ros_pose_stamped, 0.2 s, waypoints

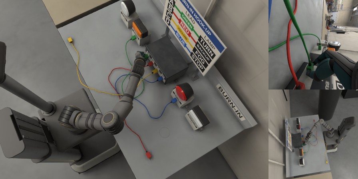R 595 147 49, 70 3 -72, -1 100 2, 7, tips 13 26 103, 13 54 105, 6 37 53. Base. Camera 241 -357 1255, 15 28 -95, 87 -49 0
pose: {position: {x: 0.5949, y: 0.1468, z: 0.0491}, orientation: {x: 0.000, y: 0.927, z: 0.014, w: 0.376}}
gripper: {position: 0.0071}
thumb: {thumb_x: 0.0133, thumb_y: 0.0259, thumb_z: 0.1034}
index: {index_x: 0.0127, index_y: 0.0538, index_z: 0.1052}
middle: {middle_x: 0.0058, middle_y: 0.0375, middle_z: 0.0528}
base: {forward: 0.0000, left: 0.0000, turn_left: 0.000}

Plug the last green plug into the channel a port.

pose: {position: {x: 0.5951, y: 0.1466, z: 0.0497}, orientation: {x: 0.001, y: 0.926, z: 0.013, w: 0.376}}
gripper: {position: 0.0000}
thumb: {thumb_x: 0.0138, thumb_y: 0.0254, thumb_z: 0.1035}
index: {index_x: 0.0126, index_y: 0.0539, index_z: 0.1052}
middle: {middle_x: 0.0058, middle_y: 0.0375, middle_z: 0.0527}
